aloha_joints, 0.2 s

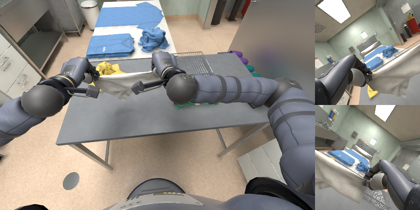R joints 69 33 -77 132 6 -90 82, 525 -39 1105, 56 14 -82, 82 6 57, 1, tips 14 36 126, 20 51 126, 6 54 128, -13 47 122, -27 48 109. L joints 43 59 -46 139 13 -71 68, 522 184 1105, 56 -13 -82, -82 4 -57, 0, tips 14 -38 125, 22 -50 125, 2 -49 126, -13 -47 122, -28 -49 109. Torso joints 740. Base. Head -6 54. Camera 122 -8 1441, 58 -6 -81, -10 -99 0
[0.752, 1.022, -0.808, 2.430, 0.232, -1.231, 1.192, 0.00, 0.014, -0.038, 0.125, 0.022, -0.050, 0.125, 0.002, -0.049, 0.126, -0.013, -0.047, 0.122, -0.028, -0.049, 0.109, 1.206, 0.584, -1.340, 2.297, 0.110, -1.573, 1.431, 0.01, 0.014, 0.036, 0.126, 0.020, 0.051, 0.126, 0.006, 0.054, 0.128, -0.013, 0.047, 0.122, -0.027, 0.048, 0.109, 0.740, 0.000, 0.000, 0.000, -0.102, 0.948]

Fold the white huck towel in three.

[0.841, 0.993, -0.786, 2.389, 0.354, -1.270, 1.138, 0.00, 0.019, -0.071, 0.108, 0.019, -0.031, 0.116, 0.005, -0.038, 0.120, -0.013, -0.047, 0.122, -0.027, -0.049, 0.109, 1.254, 0.574, -1.280, 2.259, 0.223, -1.566, 1.395, 0.00, 0.019, 0.075, 0.108, 0.019, 0.033, 0.117, 0.005, 0.038, 0.120, -0.013, 0.048, 0.122, -0.027, 0.048, 0.109, 0.740, 0.000, 0.000, 0.000, -0.105, 0.947]
